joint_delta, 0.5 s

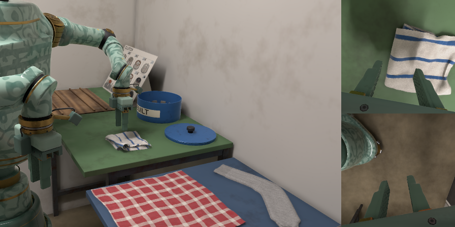R joints 72 74 -77 136 112 -107 35, 328 -293 137, 0 0 -100, 87 -49 0, 30. L joints 73 72 -95 131 90 -85 128, 332 287 57, 4 -5 -100, 65 -76 6, 53. Torso joints 343. Base. Camera 703 -902 537, -14 94 -32, 98 17 7

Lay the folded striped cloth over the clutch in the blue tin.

L440478486459408572481500 B500500500
